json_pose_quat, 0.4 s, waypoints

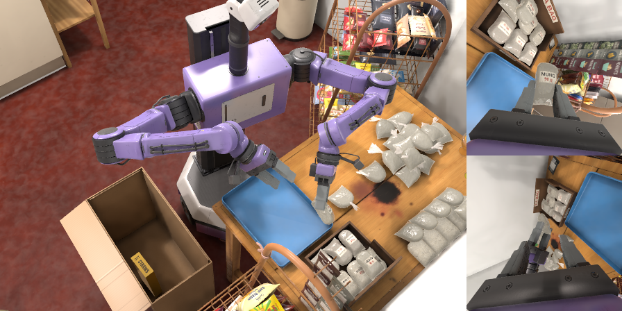R 486 -79 1043, 62 55 -56, -37 -42 -83, 61. L 570 13 961, 61 -43 -67, 40 -56 73, 36. Base. Camera 988 -496 2178, -47 24 -85, 45 90 1
{"right": {"position": [0.486, -0.079, 1.043], "rotation": [0.420, -0.817, 0.336, -0.208], "gripper": 0.061}, "left": {"position": [0.570, 0.013, 0.961], "rotation": [0.339, 0.853, 0.326, 0.228], "gripper": 0.036}, "base": [0.000, 0.000, 0.000]}

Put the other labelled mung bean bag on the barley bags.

{"right": {"position": [0.489, -0.095, 1.060], "rotation": [0.295, -0.881, 0.239, -0.281]}, "left": {"position": [0.614, 0.016, 0.929], "rotation": [0.202, 0.896, 0.247, 0.309], "gripper": 0.035}}
